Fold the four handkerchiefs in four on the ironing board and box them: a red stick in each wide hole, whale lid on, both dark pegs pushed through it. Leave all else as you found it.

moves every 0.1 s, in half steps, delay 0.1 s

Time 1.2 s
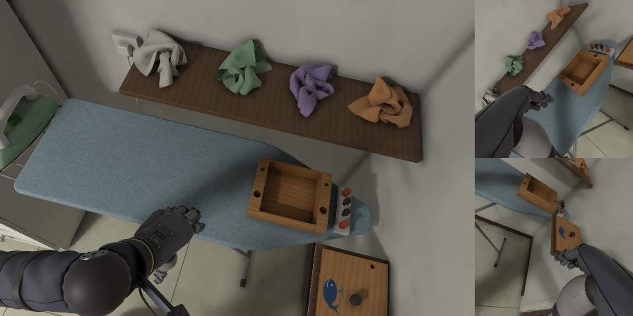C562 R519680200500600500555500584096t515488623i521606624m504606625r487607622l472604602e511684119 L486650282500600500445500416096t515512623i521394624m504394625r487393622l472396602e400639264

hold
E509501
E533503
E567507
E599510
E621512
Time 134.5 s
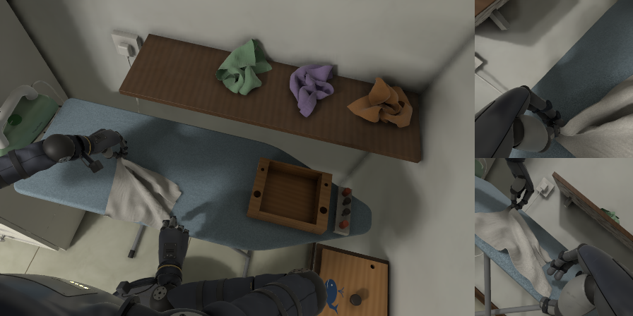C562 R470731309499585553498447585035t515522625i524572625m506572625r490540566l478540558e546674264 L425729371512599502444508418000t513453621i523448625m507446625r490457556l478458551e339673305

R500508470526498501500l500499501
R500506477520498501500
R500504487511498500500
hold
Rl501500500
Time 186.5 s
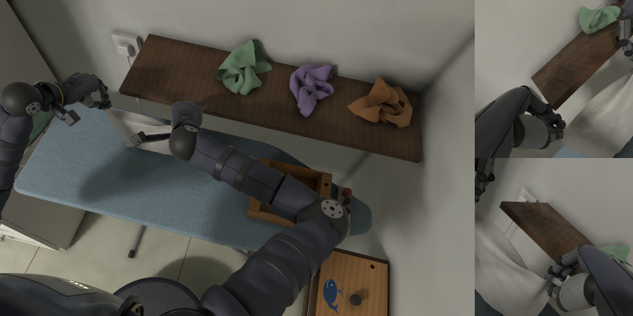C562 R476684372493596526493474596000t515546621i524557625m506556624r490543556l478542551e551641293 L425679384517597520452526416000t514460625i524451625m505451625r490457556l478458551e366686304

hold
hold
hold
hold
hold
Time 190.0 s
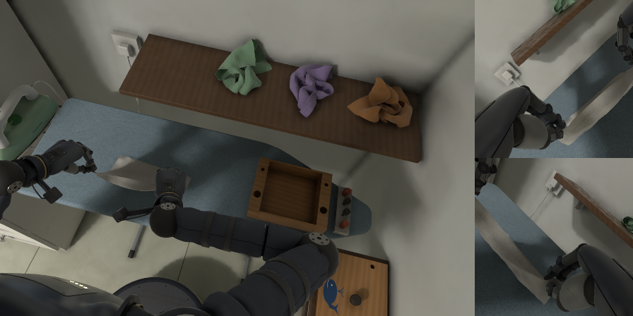C562 R466710334493598521492479597000t515546621i524557625m506556624r490543556l478542551e550660280 L415702345516598515451521415000t514460625i524451625m505451625r490457556l478458551e349691259

R492530460502500499500 L492528462502500499500
R492530460 L492528462504500499500
R492530460503500501500e495520481 L492530462504500499500
R492530462504500500500e495518481 L493530464504500499500
R493532464504500500500e494520479 L492530467
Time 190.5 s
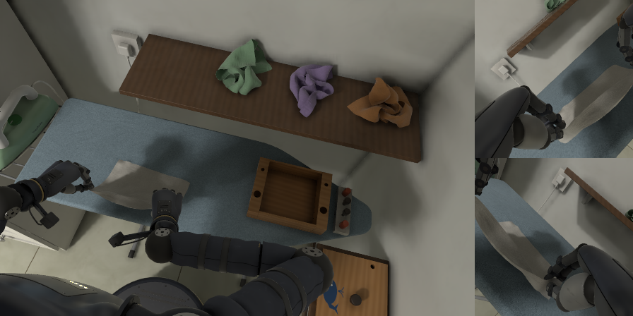C562 R464718323493597523492476597000t515546621i524557625m506556624r490543556l478542551e549666274 L413710334517597518452524416000t514460625i524451625m505451625r490457556l478458551e346687243

R493530469 L493528469501500497500
R494524472502500499500 L495524474503500497500
R494518479 L495518481
R497514486503500501500 L497514486
R500508494
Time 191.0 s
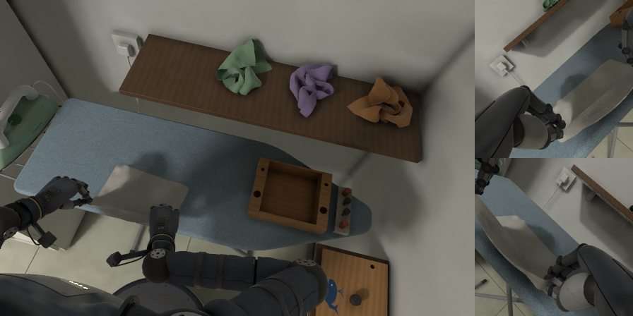C562 R463725317493596526492474596000t515546621i524557625m506556624r490543556l478542551e548670269 L411716328518596520452526416000t514460625i524451625m505451625r490457556l478458551e344682234

hold
R500500500 L500500500
hold
L500500500
R501496504502500499500 L502500506504500499500
R503494507506502500500 L503500514506500498500
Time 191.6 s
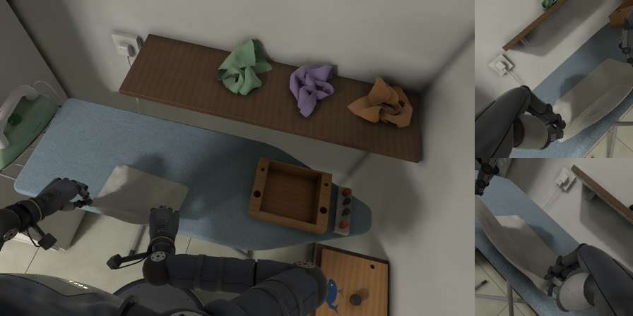C562 R463725316493596526492473596000t515546621i524557625m506556624r490543556l478542551e548670269 L411716328518596520452527416000t514460625i524451625m505451625r490457556l478458551e344682234

R505492509511504500500 L503500520509500495500
R506492511513506500500 L505500526511500494500
R507492514513508501500 L506502528511498494500
R506494517513508501500 L507502530512498493500
R507496519515506501500 L507502531512500493500
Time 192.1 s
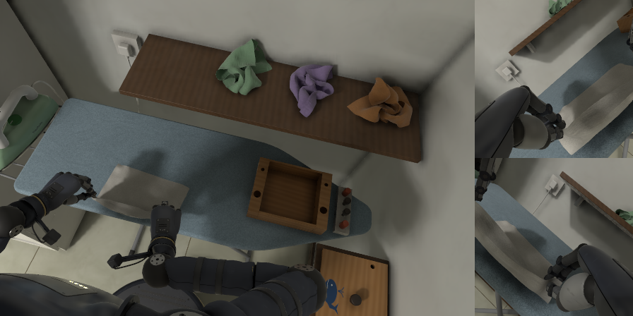C562 R464723320494593537498463593000t515546621i524557625m506556624r490543556l478542551e547672267 L413716336523593529455537419000t514460625i524451625m505451625r490457556l478458551e346684236

R507498519515506501500 L507502531512500493500
R507502519515506501500e494506502 L506504532511500494500
R506504517515506501500 L507508530511500494500
R506504517513506500500 L507510531511498494500
R506504517511506500500 L507512530509498495500
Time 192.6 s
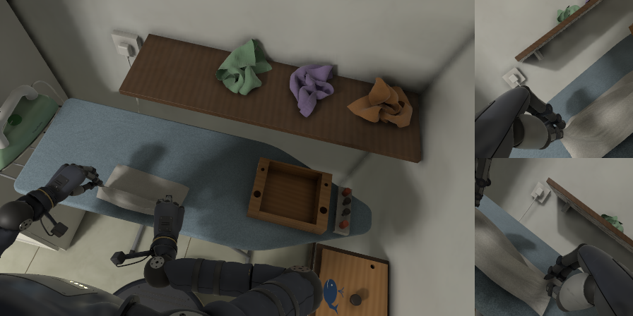C562 R466723326496587550503450587000t515546621i524557625m506556624r490543556l478542551e545674267 L415718345528588539458548423000t514460625i524451625m505451625r490457556l478458551e347687241

R507504519513506500500 L509512529509500495500
R507504519513504500500 L508514527509500495500
R507504519508504499500 L506514528509500497500
R507506519506504500500 L506516528509500497500
R505508519506504500500 L507514530507500495500
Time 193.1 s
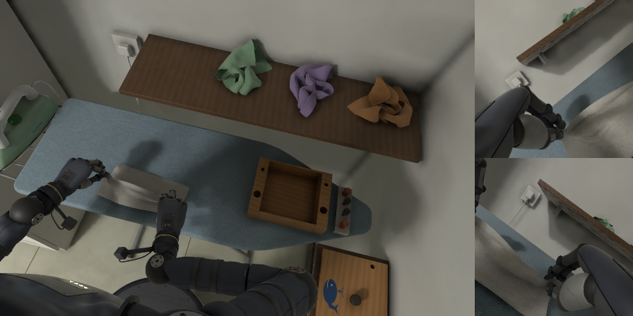C562 R468724331499582558507442581000t515545621i524557625m506556624r490543556l478542551e543676267 L418721353532583546460556427000t514460625i524451625m505451625r490457556l478458551e349689247

R504508518506504500500 L509514529505498496500
R505510513506504500500 L509514529
R503514509504504500500e489504506 L508514527502500499500
R501518502502502499500 L507518523
R498518494 L502524516502500499500
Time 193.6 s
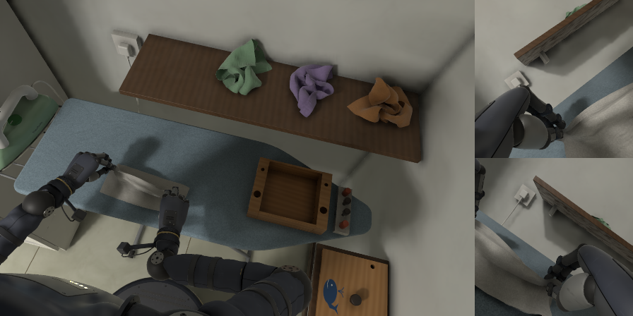C562 R469727335501579561509439578000t515545621i524557625m506556624r490543556l478542551e541677268 L420726360534581548461558429000t514460625i524451625m505451625r490457556l478458551e351691254

R498516488 L499524503
R498512488 L497518493
R498508490 L496514489
R499504492 L497510491
hold
